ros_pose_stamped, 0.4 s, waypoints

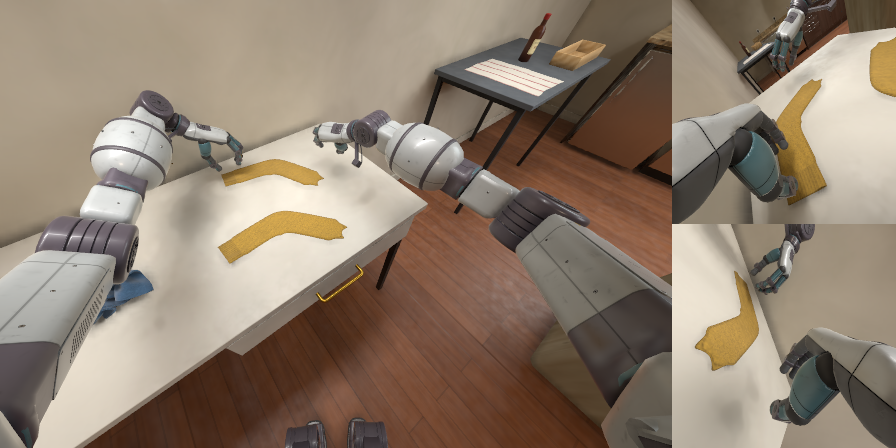R 954 -20 231, 59 3 -81, 35 90 28, 50, tips 22 23 153, 30 93 155, 6 93 154. L 906 364 205, 2 -5 -100, -46 89 -5, 50, tips 22 -23 153, 30 -93 155, 6 -94 154. Base. Camera 192 -3 747, 60 -3 -80, -5 -100 0
right_pose: {position: {x: 0.9544, y: -0.0200, z: 0.2311}, orientation: {x: 0.213, y: 0.926, z: 0.083, w: 0.299}}
right_gripper: {position: 0.0499}
right_thumb: {thumb_x: 0.0215, thumb_y: 0.0228, thumb_z: 0.1534}
right_index: {index_x: 0.0297, index_y: 0.0930, index_z: 0.1546}
right_middle: {middle_x: 0.0059, middle_y: 0.0932, middle_z: 0.1543}
left_pose: {position: {x: 0.9064, y: 0.3636, z: 0.2050}, orientation: {x: -0.236, y: 0.971, z: -0.027, w: 0.005}}
left_gripper: {position: 0.0503}
left_thumb: {thumb_x: 0.0216, thumb_y: -0.0228, thumb_z: 0.1530}
left_index: {index_x: 0.0297, index_y: -0.0932, index_z: 0.1546}
left_middle: {middle_x: 0.0060, middle_y: -0.0937, middle_z: 0.1542}
base: {forward: 0.0000, left: 0.0000, turn_left: 0.000}

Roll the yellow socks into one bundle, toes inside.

right_pose: {position: {x: 0.9117, y: 0.0543, z: 0.2256}, orientation: {x: 0.263, y: 0.962, z: 0.039, w: 0.064}}
right_thumb: {thumb_x: 0.0216, thumb_y: 0.0225, thumb_z: 0.1534}
right_index: {index_x: 0.0297, index_y: 0.0926, index_z: 0.1539}
right_middle: {middle_x: 0.0059, middle_y: 0.0925, middle_z: 0.1545}
left_pose: {position: {x: 0.9065, y: 0.3633, z: 0.2055}, orientation: {x: -0.236, y: 0.971, z: -0.027, w: 0.006}}
left_gripper: {position: 0.0506}
left_thumb: {thumb_x: 0.0216, thumb_y: -0.0223, thumb_z: 0.1535}
left_index: {index_x: 0.0297, index_y: -0.0926, index_z: 0.1549}
left_middle: {middle_x: 0.0060, middle_y: -0.0938, middle_z: 0.1542}
